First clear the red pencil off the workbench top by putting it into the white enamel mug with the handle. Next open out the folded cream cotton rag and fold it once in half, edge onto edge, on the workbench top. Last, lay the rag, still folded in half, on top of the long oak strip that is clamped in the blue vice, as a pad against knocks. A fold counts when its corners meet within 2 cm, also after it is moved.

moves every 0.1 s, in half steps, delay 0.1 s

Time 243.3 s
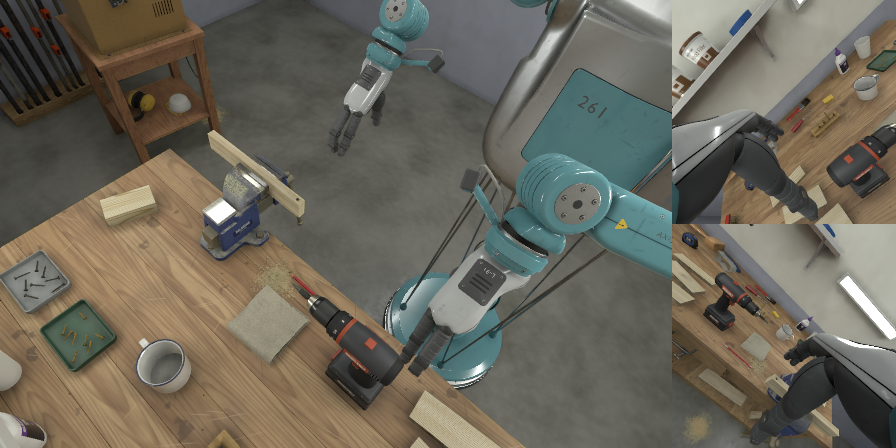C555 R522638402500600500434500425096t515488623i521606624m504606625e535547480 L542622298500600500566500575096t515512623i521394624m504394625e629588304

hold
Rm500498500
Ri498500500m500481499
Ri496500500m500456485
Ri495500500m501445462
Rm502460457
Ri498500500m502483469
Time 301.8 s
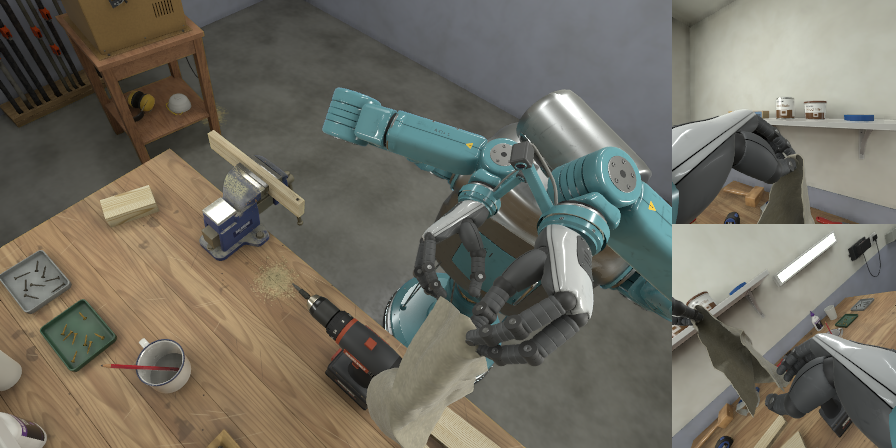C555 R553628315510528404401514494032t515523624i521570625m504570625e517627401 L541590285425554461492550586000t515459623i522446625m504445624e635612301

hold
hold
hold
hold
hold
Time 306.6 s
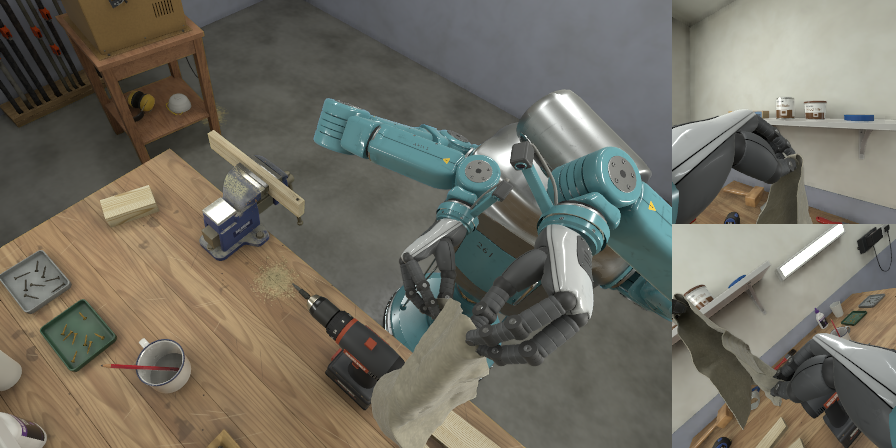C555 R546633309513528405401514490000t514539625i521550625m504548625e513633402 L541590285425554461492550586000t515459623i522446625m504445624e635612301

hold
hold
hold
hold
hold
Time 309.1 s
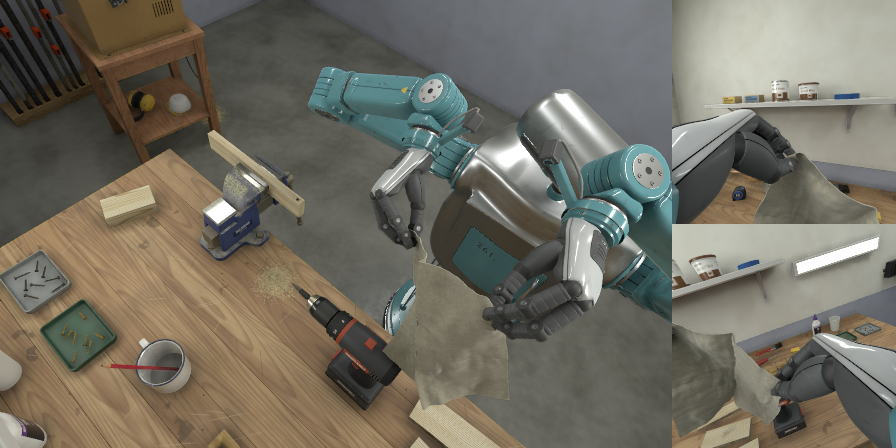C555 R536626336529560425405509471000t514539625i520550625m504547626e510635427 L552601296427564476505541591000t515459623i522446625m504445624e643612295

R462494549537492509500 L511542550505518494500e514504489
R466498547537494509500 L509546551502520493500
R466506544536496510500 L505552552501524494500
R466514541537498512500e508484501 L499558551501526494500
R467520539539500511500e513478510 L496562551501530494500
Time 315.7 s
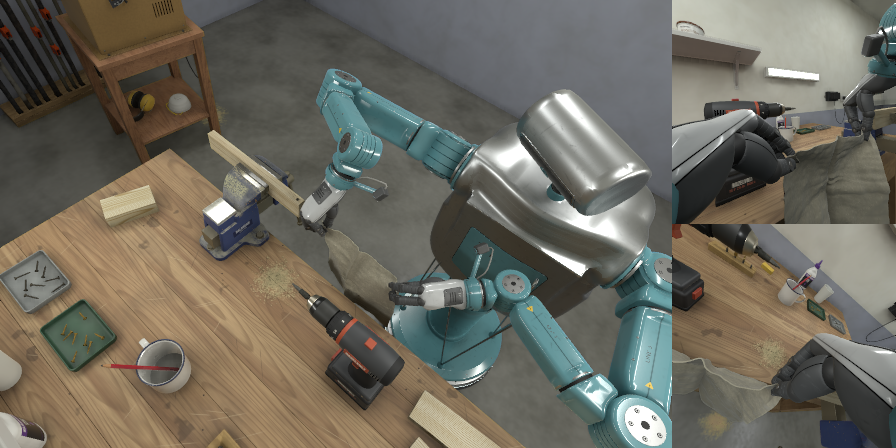C555 R507689379513599504413513453000t514539625i520550625m504547626e514658459 L547689344430560538569547555000t515459623i522446625m504446624e631669276

hold
R493512498504504502500 L494514499498492501500
R485528494506506505500 L486528498498484504500
R476544488510510510500 L476544496495476504500
R469552486514512512500 L468552492494470502500e452540540
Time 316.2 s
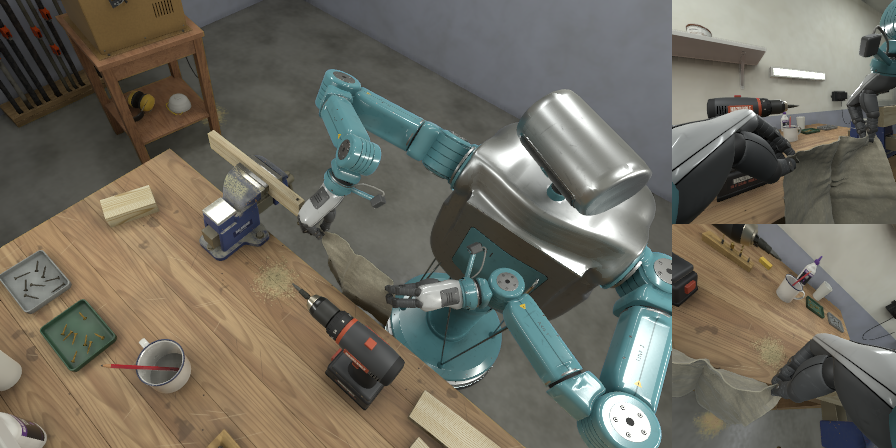C555 R505693378510599507411512456000t514539625i520550625m504547626e513657458 L544693344426559532564548560000t515459623i522446625m504446624e629673277

R462556481515512513500 L463554488493466501500e447534546
R459554476513512513500e482484453 L458552485492466499500
R454546473510508513500 L452544481492466496500
R452534471509504511500 L449534476494466492500e459536552
R452526471507502509500 L448524475495466486500e466540551
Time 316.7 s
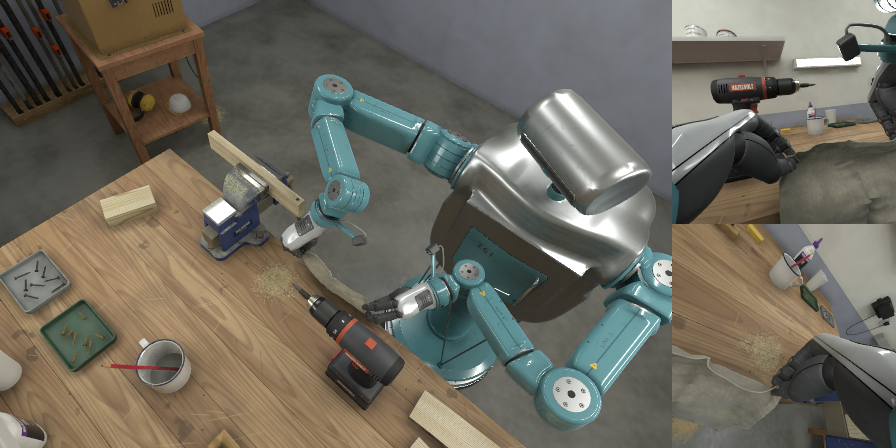C555 R494706373501598518406507466000t514539625i520550625m504547626e508654447 L533706339421562504545552573000t515459623i522446625m504446624e616682289

R451516470505500509500 L446514473494468482500e469534552
R453510468502498509500 L449506474494472479500e469520552
R455508469501498507500 L451506472494474476500
R451508462499498508500 L446504466494476476500
R445508459499498508500 L441504460494478476500
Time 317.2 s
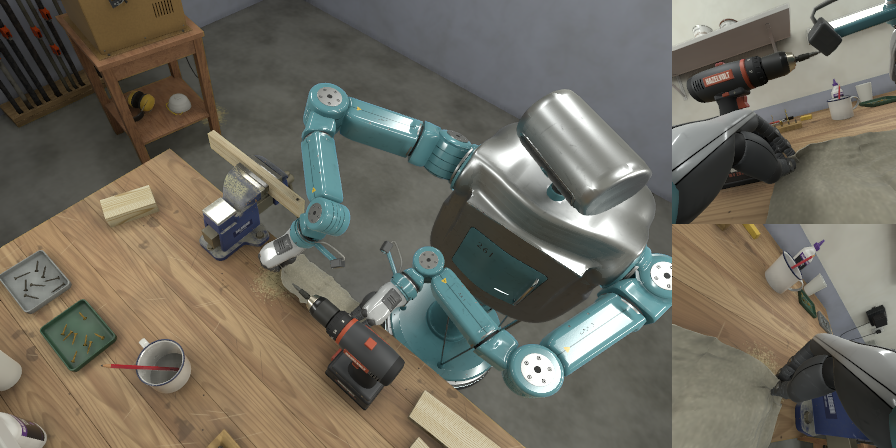C555 R481710364494598521406501466000t514539625i520550625m504547626e505653437 L520710331436574481533549581000t515459623i522446625m504446624e608688303

R443508453499496506500e494492454 L439504454498484481500
R441508447498496501500 L438506447499492486500
R440506443498494497500 L442506441498500491500
R443510443496492495500 L442508441501504494500e489476511
R444508445494492492500 L443506443502506496500e489474511
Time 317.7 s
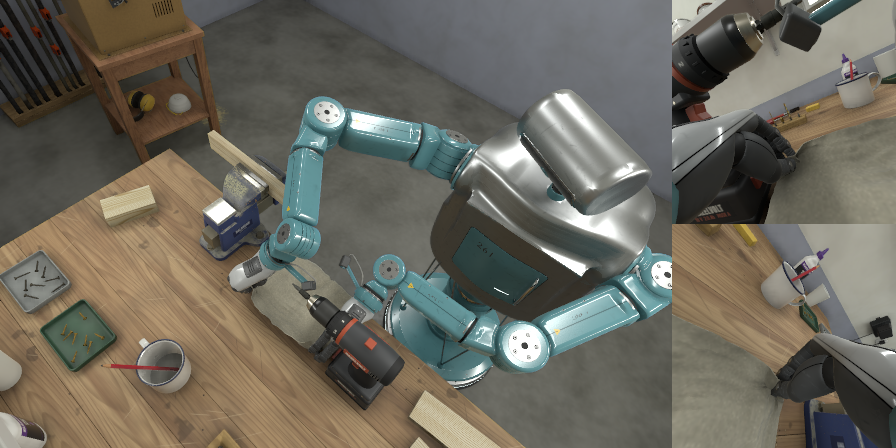C555 R465712351492598520407500462000t514539625i520550625m504547626e504652424 L505712317450583474533546583000t515459623i522446625m504446624e601684313

R447506448494492489500 L447504445502508499500e491482515
R456504456494492489500 L459502453500510500500e493492511
R469502466495494491500 L470502465500508500500e496494508
R484502482 L482500481
R494500492
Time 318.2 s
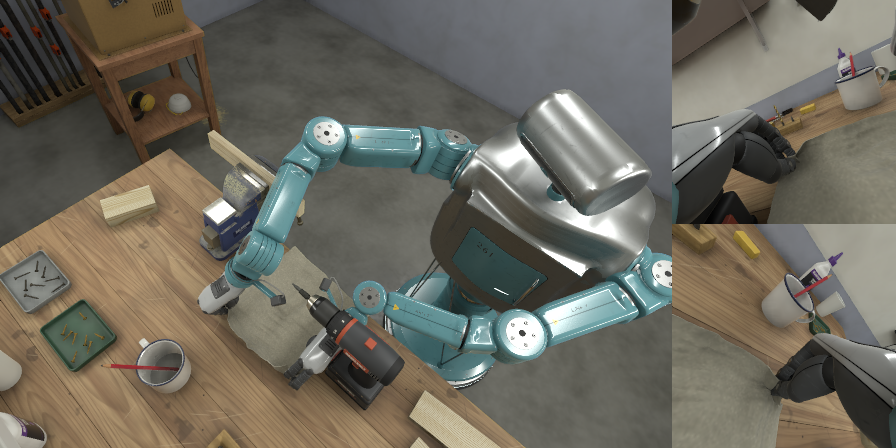C555 R455714339500599516410507456000t514539625i520550625m504547626e504655411 L494714306451584478539544581000t515459623i522446625m504446624e599680316

hold
L500500500
hold
hold
hold
L500500500500502500500
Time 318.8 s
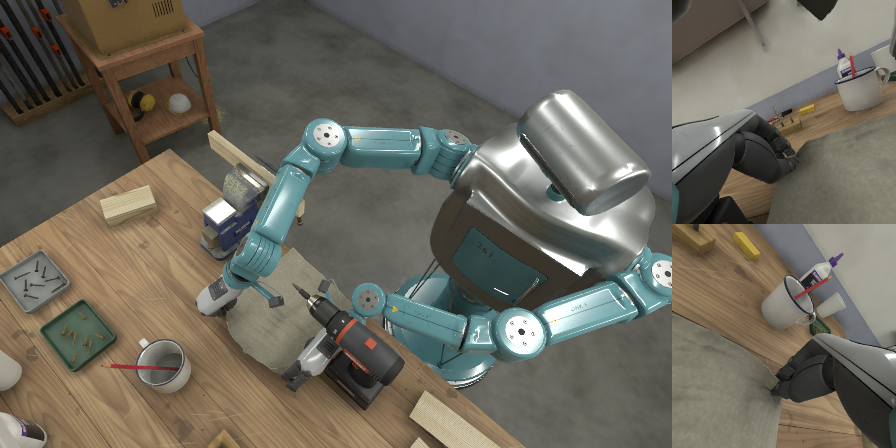C555 R454714339499599516410506456000t514539625i520550625m504547626e504655410 L494713305450584478539544581000t515459623i522446625m504446624e598680317

Rt502515495i500492497m500498498 Lt501494498i499505498m500499500
Rt502500498i501506500m499511500 Lt501505500i499495500m500492501
Rt501486499i500518500m500518500 Lt500516502i500485501m500485502
Rt501482500i500519501m500520501 Lt500519502i500483501m500486501
Rt500484500i500517500m500515500 Lt500514501
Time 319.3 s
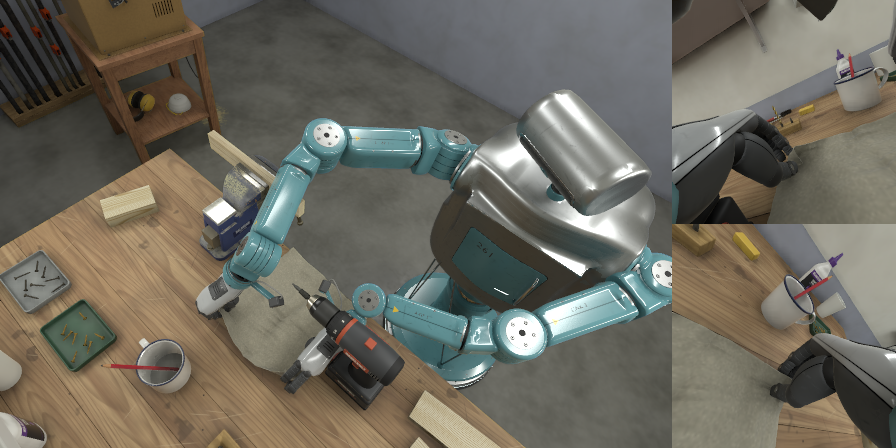C555 R454714339499599516410506456012t515534624i521560626m504560626e504655410 L494714305450584479540544581017t515468624i521437625m504435625e599680316

Ri500507500 Lm500496500
Rt500498500i500502499 Li500499500
hold
hold
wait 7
Re504482495
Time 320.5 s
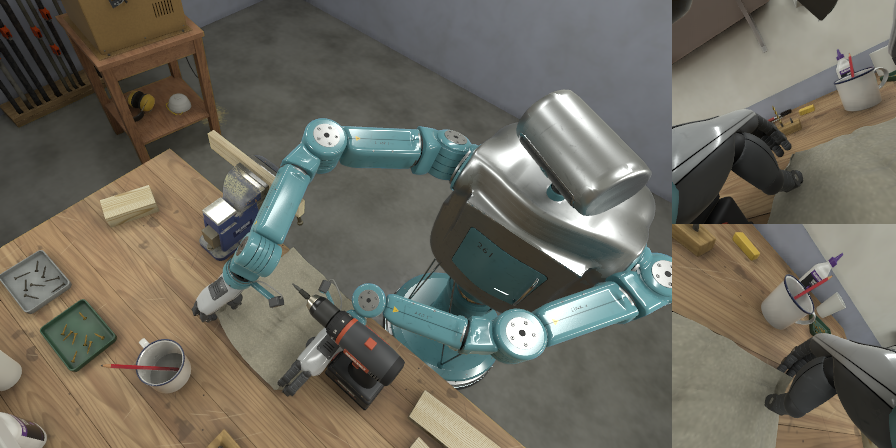C555 R454714339499599516410506456034t515522625i521571625m504571625e504655410 L494714305450584479540544581034t515478624i521429625m504429625e599680316

Re507470492
Re510462490
Re509466485
Re511466489
Re509472488
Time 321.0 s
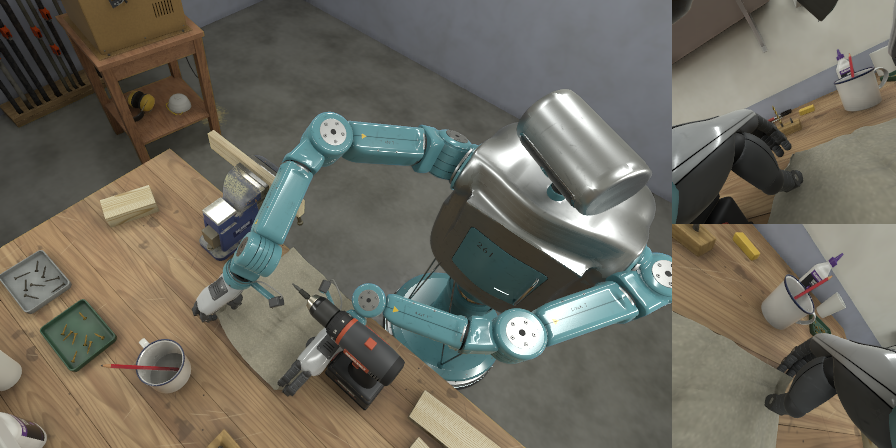C555 R454714339499599516410506456034t515523625i521571625m504571625e506648407 L494714305450584479539544581034t515478624i521429625m504429625e599680316

hold
hold
L500500500
hold
hold
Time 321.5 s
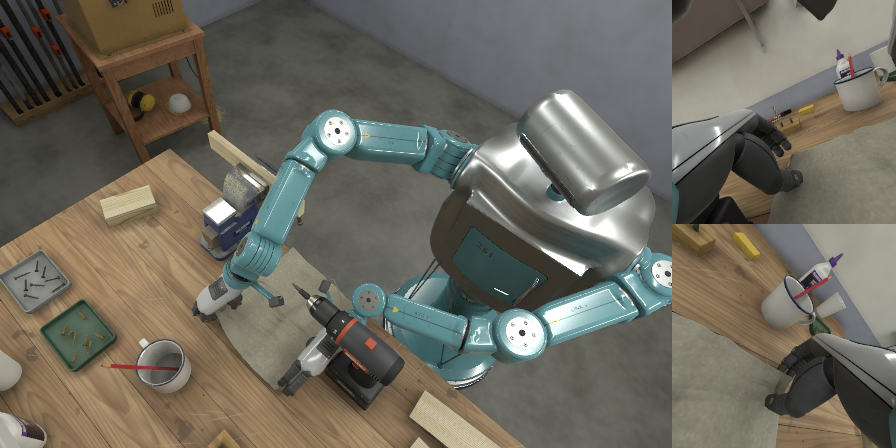C555 R454714339499599516410506456034t515523625i521571625m504571625e507645406 L494714305450584479540544581034t515478624i521429625m504429625e599680316

R488504497498500504500
R475506491493502508500e496520501
R463508485491502512500e491532492
R454508483493504513500e494536482
R450508481496502511500e496540472
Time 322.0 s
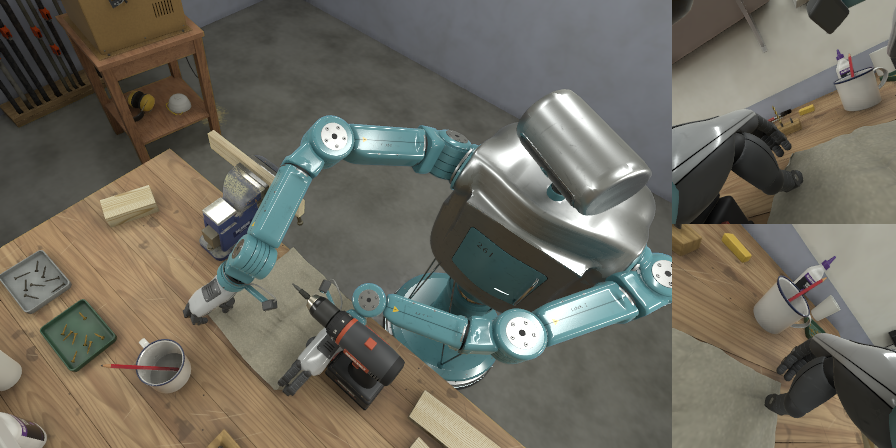C555 R448715337493599512410499457034t515523625i521571625m504571625e506648405 L494714306450584479540544581034t515478624i521429625m504429625e599680316

R451502482e502538470
R467492490e503524478
R482478493498500501500e503506490
R497464502496496498500e499488511
R503460510495494496500e496480524
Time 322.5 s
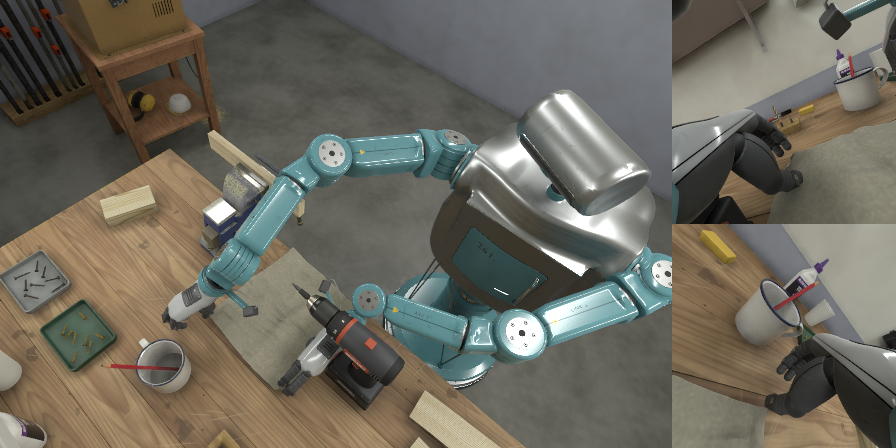C555 R439713333490599510409495458034t515523625i521571625m504571625e506655399 L494714305450584479540544581034t515478624i521429625m504429625e599680316

R505472509496494495500
hold
hold
hold
hold
R519502518499498498500t500497500i500503500m500503500
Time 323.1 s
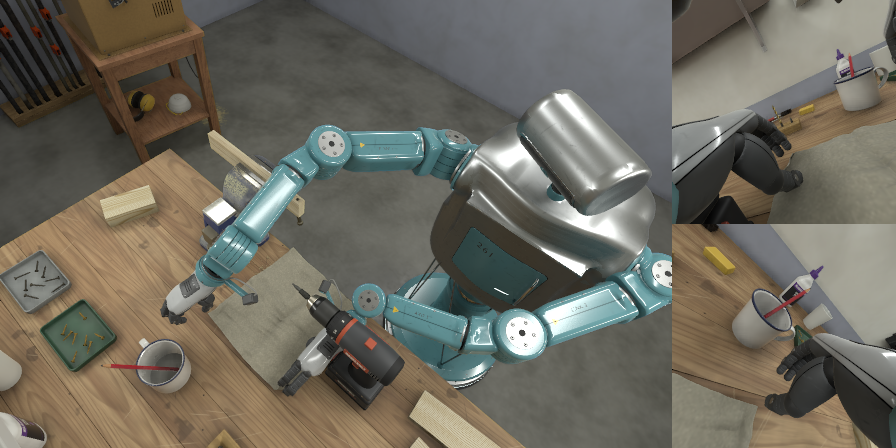C555 R440708335493599508411497455034t515523625i521571625m504571625e506653403 L494714305450584479540544581034t515478624i521429625m504429625e599680316

R541504539498496497500
R561504556498494497500
R573506558499492498500i500501500
R582508553502490499500e502490587 Le502500499
R586508545504492499500e504500573
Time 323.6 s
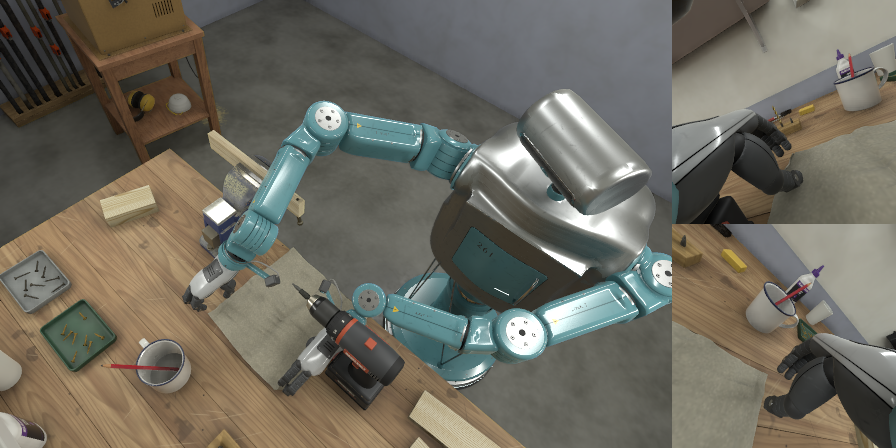C555 R452709344493600506413497451039t515520625i521574625m504574625e504650421 L494714305450584479539544581034t515478624i521429625m504429625e599680316

R581506536506492501500e503512556
R566504527506494501500
R538502513
R515500503
hold
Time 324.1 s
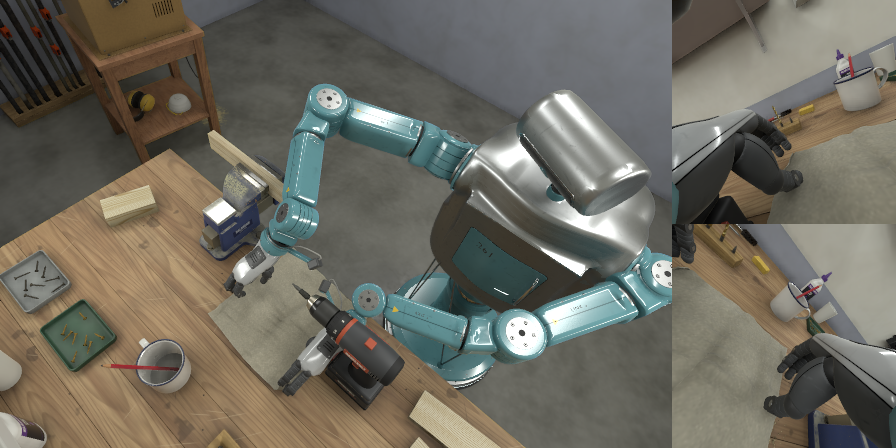C555 R469710353492599508416498446039t515520625i521574625m504574625e505652434 L494714305450584479540544581034t515478624i521429625m504429625e599680316

hold
R501494492498490494500 L515490519498510501500t500503500i500497500m500497500
R503486485494478489500 L529484538497520502500
R504480479492472486500 L538488546498522497500
R506478478491468482500 L539496551501520484500
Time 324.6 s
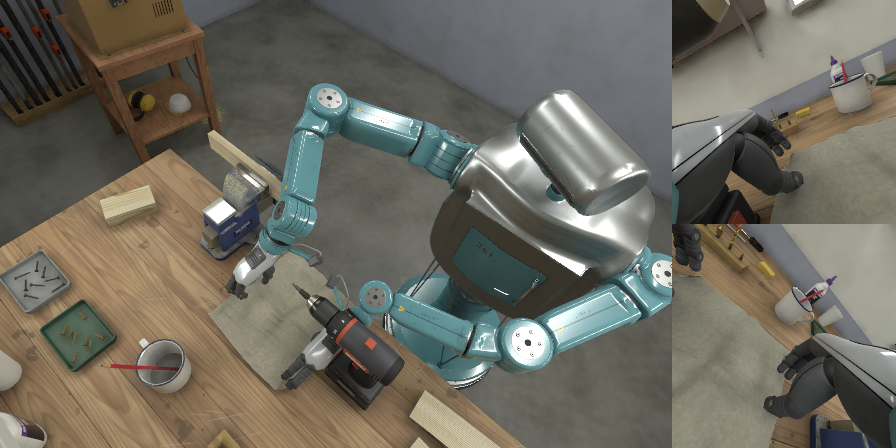C555 R470709351496600507420500440039t515520625i521574625m504574625e505652435 L497712309448583481544545577038t515480624i521427625m504426625e601680310

R508478474491466479500 L534502547505512474500e503482490
R509478470493468478500 L529504538509504465500
R511480466496472475500 L528504529509506463500
R513486462499474470500 L529502521508510461500e494472505
R518490455503478468500 L527500512507514467500e496462495
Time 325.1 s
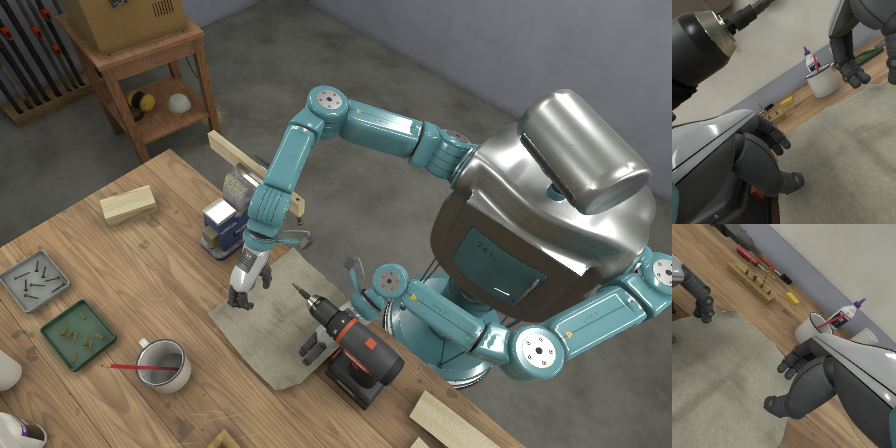C555 R473703344514599501441509420039t515520625i521574625m504574625e505652431 L506712320467594490561529574040t515480624i521426625m504426625e602677308

R523494454507484467500 L523496507505514474500e499468493
R526498452513490465500 L517498502503508485500
R528504448515492463500
R533514439515496463500 L500500500
R537524433511498466500
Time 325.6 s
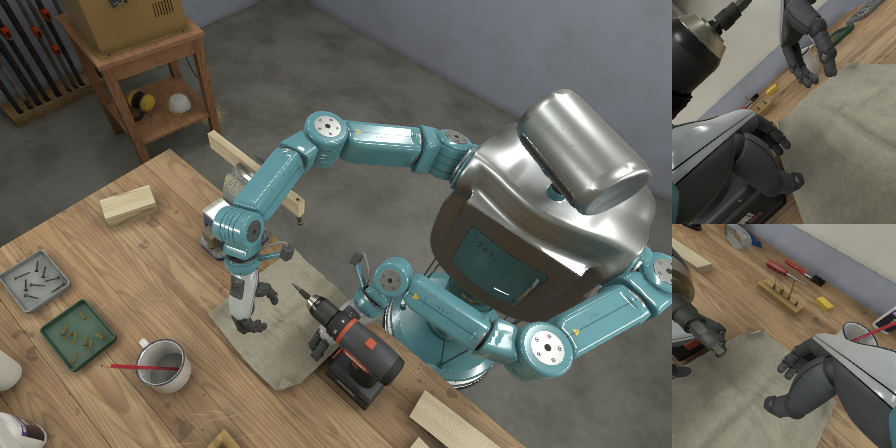C555 R480702332543589512459532415040t515520625i521574625m504574625e505653409 L512712323485599496571514569040t515480624i521426625m504426625e602671306

R540536431505504474500
R538544432498510478500
R529540437494518482500
R522532440491522485500
R515520448488526484500
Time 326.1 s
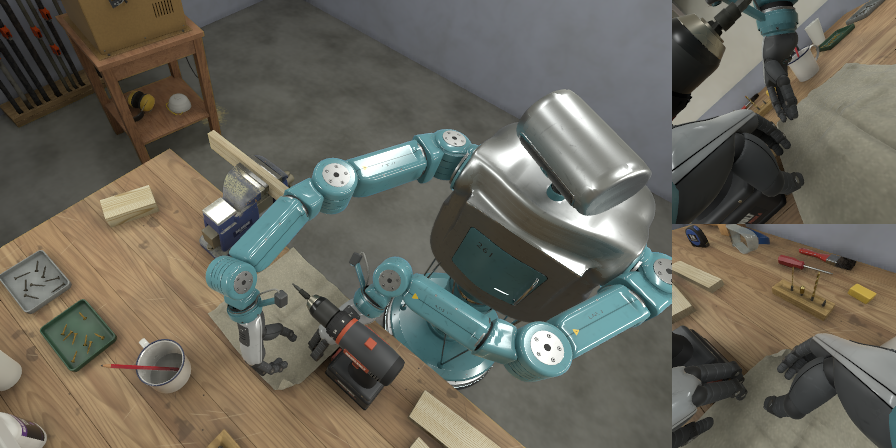C555 R491710314564576512464543418040t515520625i521574625m504574625e511662387 L512712323485599496571514569040t515480624i521426625m504426625e602671307

R508510455485526484500
R504504459481522482500
R502500460478514482500
R499482476483506488500
R497464492489502493500e501486504
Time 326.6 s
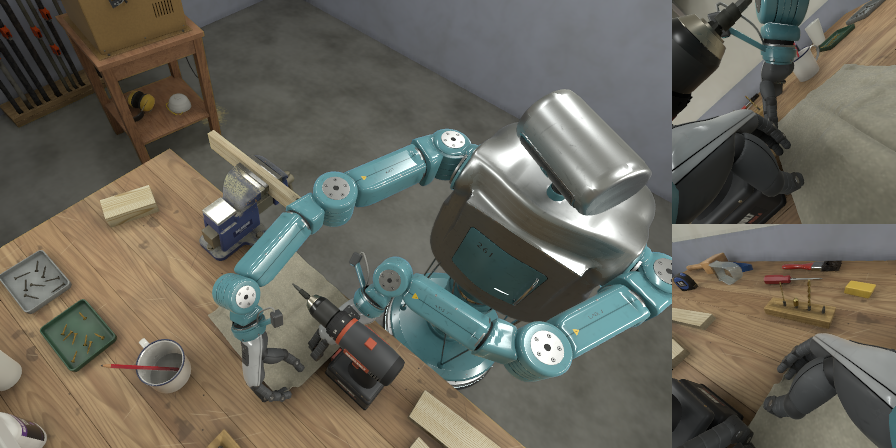C555 R494712301576564488455538419039t515520625i521574625m504574625e512669384 L512712323485599496571514569040t515480624i521426625m504426625e602671307

R494470502
R497488502
R502500499500500500500
hold
hold
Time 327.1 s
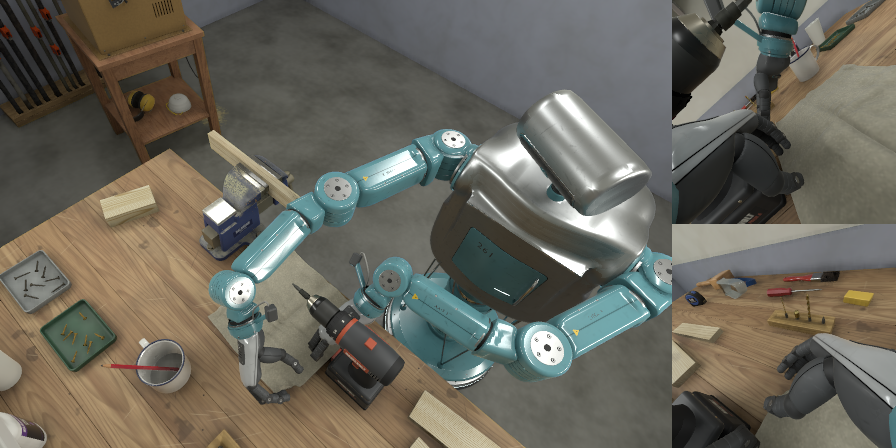C555 R494707300577561485455536418039t515520625i521574625m504574625e512667384 L512712323485599496571514569040t515480624i521426625m504426625e602671307

R500500500
R496500508503498500500 L495506494502500496500
R488498524510496503500 L486516485507498489500
R481500535514494505500 L483520485509498485500
R479508542516492508500 L489516489507498489500
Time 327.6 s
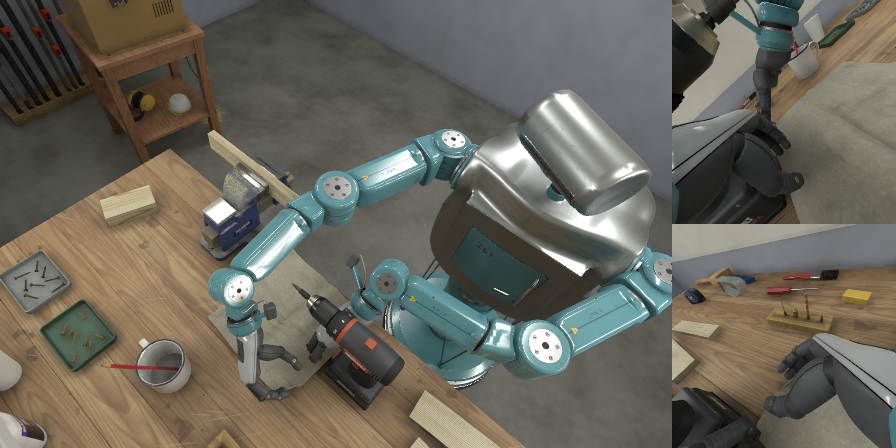C555 R492707303577562487456538419039t515520625i521574625m504574625e512667384 L510714321488599498571510569040t515480624i521426625m504426625e601672308

R486518534515492509500 L494512495504498495500
R495524519510494510500 L498510497
R504522499505496509500 L499508498502500499500
R509516483499500506500
R512510470492502499500 L500504500500500500500
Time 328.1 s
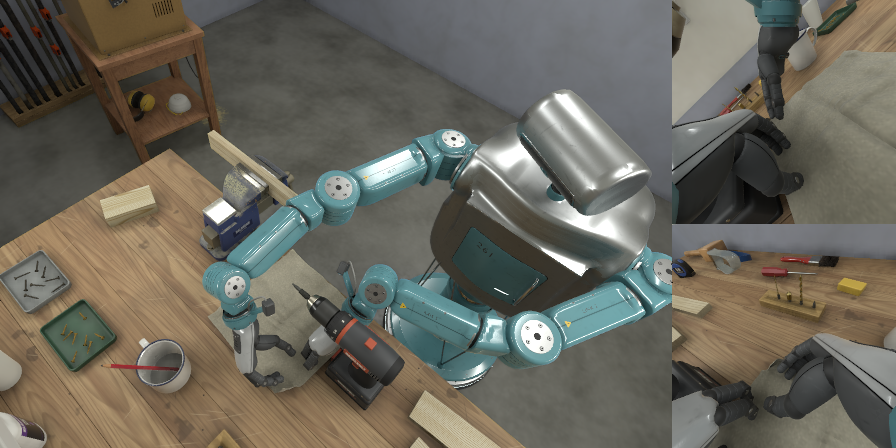C555 R490711309572569498457542420039t515520625i521574625m504574625e512666383 L509717320494600502571503570040t515481624i521426625m504426625e599672312

R511506466483504491500
R508502474483504491500
R503502488489502496500
hold
hold
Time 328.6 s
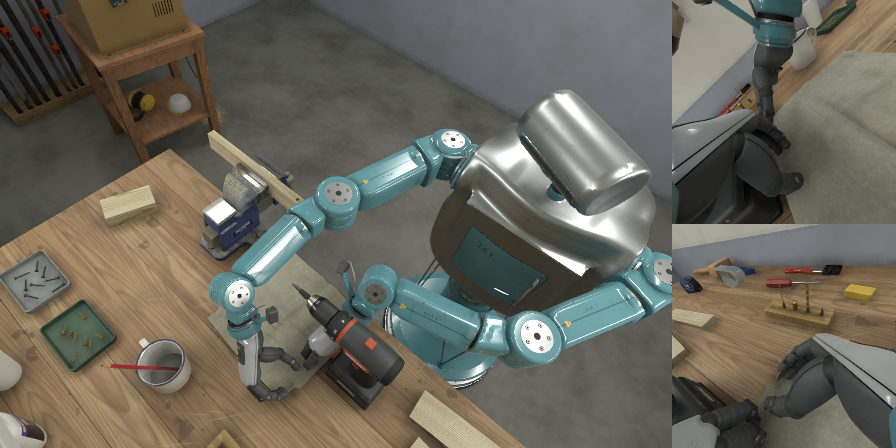C555 R492713303575565489457536417039t515520625i521574625m504574625e513670382 L509717320494600502571503570040t515480624i521426625m504426625e599672312

R499500498500500497500 Lt500501501
R501502492498504491500
R504504482495510486500
R501506482493512488500
R499506483494512492500
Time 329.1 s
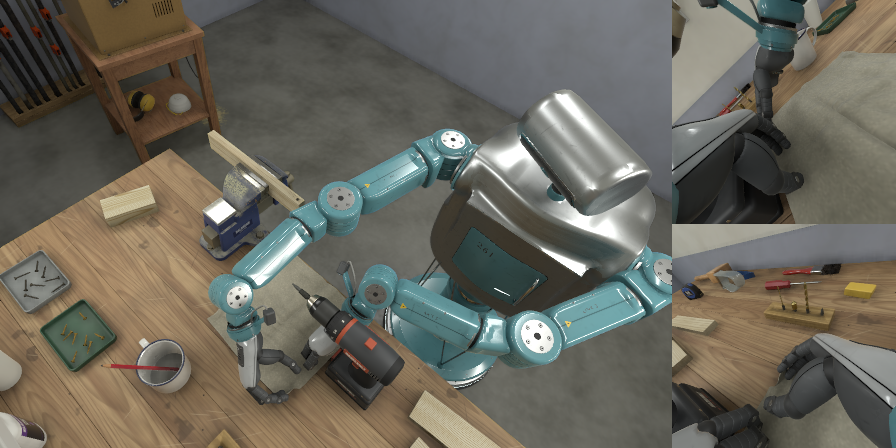C555 R493713301578561485456536418039t515520625i521574625m504574625e515671380 L509717320494600502571503570040t515480625i521426625m504426625e599672312

R498506484494510495500
R495506484495510496500
R495504484495510496500m500504501 L499504498
R493502485495508496500
R495502491496504498500m500506501
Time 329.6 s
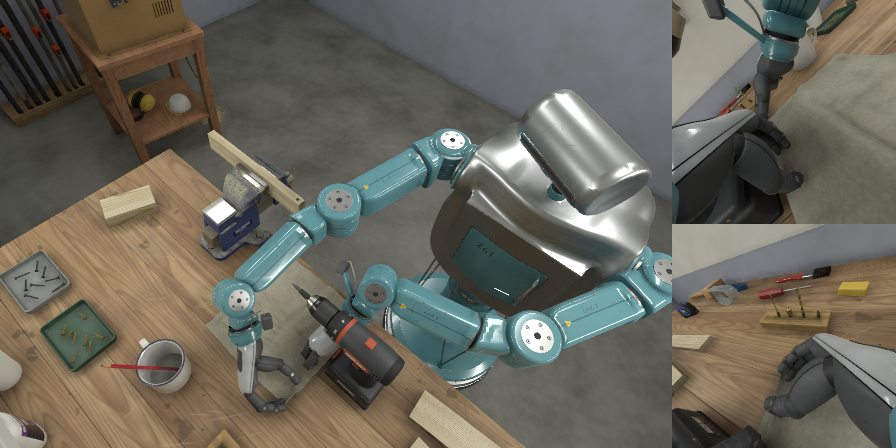C555 R492714296579556474450534420038t515520625i521574625m504571625e514674380 L509717320494600502571503570039t515480625i521426625m504426625e599672312

Lt501502500
hold
Rm500504501
hold
R498494501 Lt500502500
R494480502m499504501
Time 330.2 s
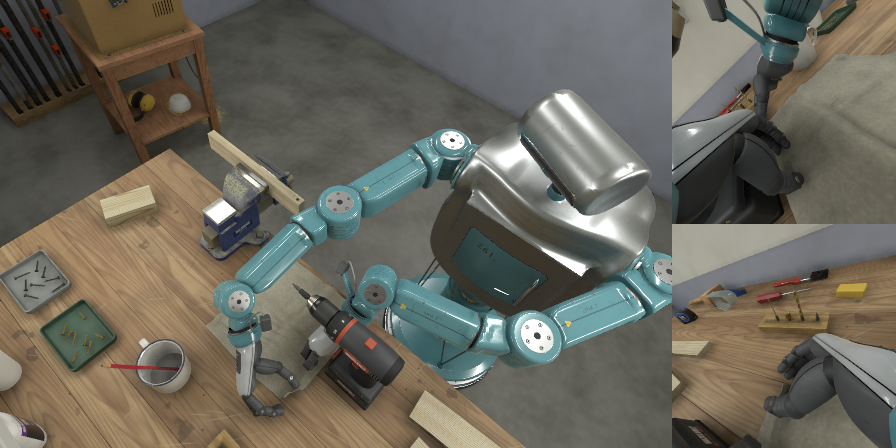C555 R492713295579555472449533421039t515520625i521574625m505574625e515674380 L509717320494600502571503570040t515481625i521426625m504426625e599672312

R490464510503500500500m499501500
R489454521508500501500m500498500
R486458534511498501500m500497499
R486472544515494503500
R491486537514492502500 Lt501501500
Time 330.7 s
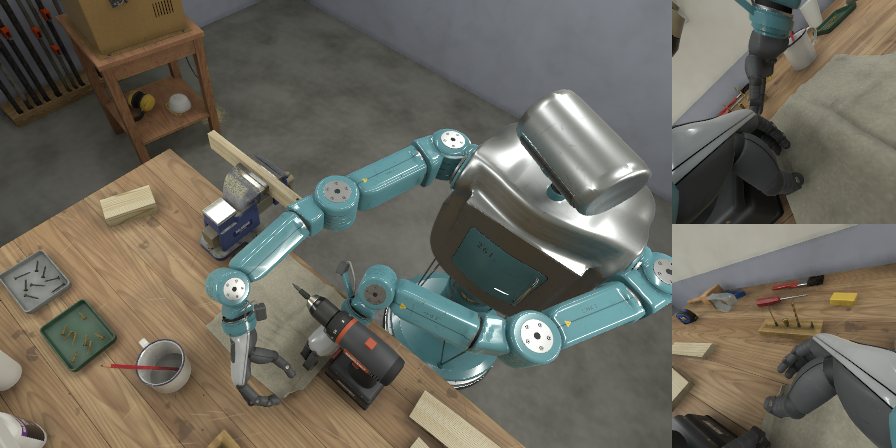C555 R489705299579556475449537422040t515520625i521574625m504576626e513669383 L509717320494600502571503570041t515481624i521426625m504426625e599672312

R495494519508496501500
hold
hold
R505518504505492506500 Lt500501500
R512534506510486513500
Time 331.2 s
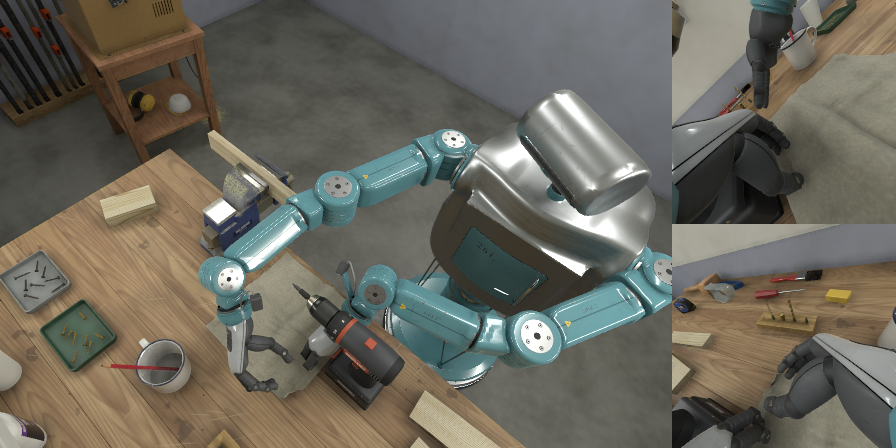C555 R488703304579559481451541423040t515520625i521574625m504575625e513666383 L509717320494600502571503570040t515481624i521426625m504426625e599672312

R516540501507488509500
R516534495501494502500
R518524484497500492500
R517512477491508485500
R516510475488512479500
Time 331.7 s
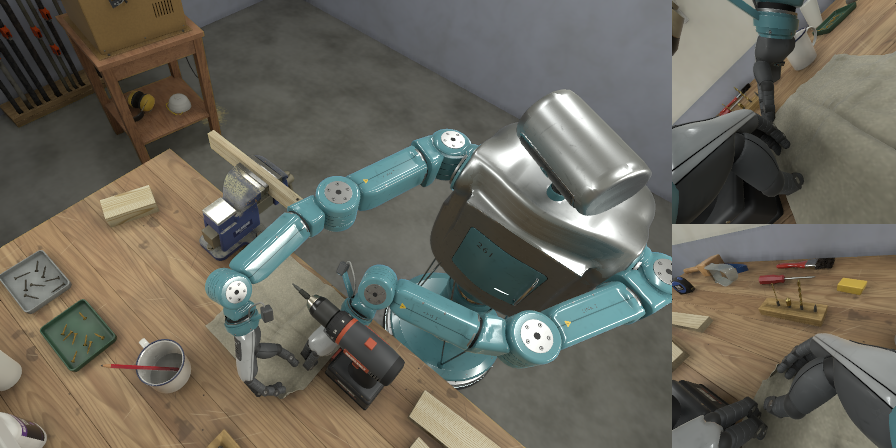C555 R492711304578562489455542421040t515520625i521574625m504575625e514669381 L509717320494600502571503570041t515481624i521426625m504426625e599672312

R511508479488512479500
R508510484492508486500
R504508492
R500506497m500501501
hold
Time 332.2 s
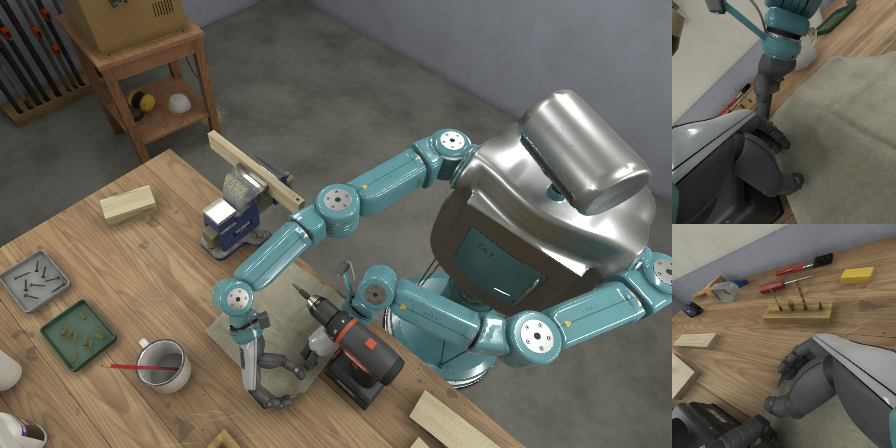C555 R495713299584550478455542421039t515520625i521574625m504573624e514674381 L509717320494600502571503570040t515481624i521426625m504426625e599672312

Rm500503501
R503502500
R501492502500498500500m500504501
R498478501500496503500m500504501
R495464504501498504500
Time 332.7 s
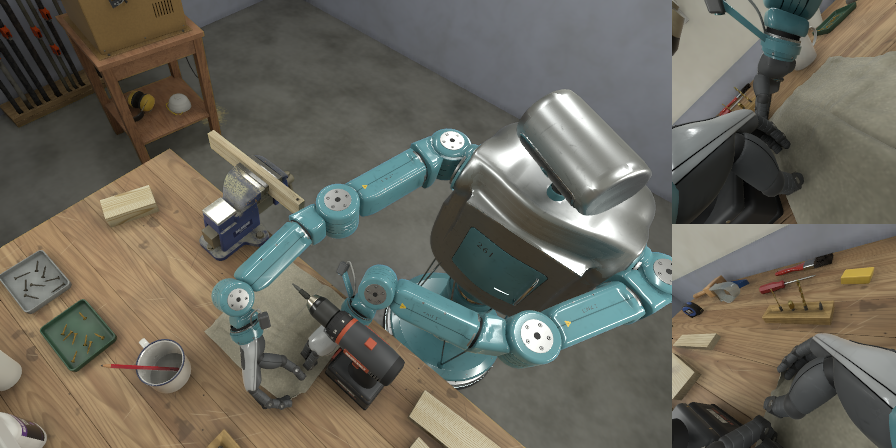C555 R495712299584550478455542421040t515520625i521574625m504574625e514674381 L509717320494600502571503570040t515481624i521426625m504426625e599672312

R490458510503498508500m500499500 Lt500500501
R481464525506496511500
R478474530508492514500
R483486523
R493496508502498503500
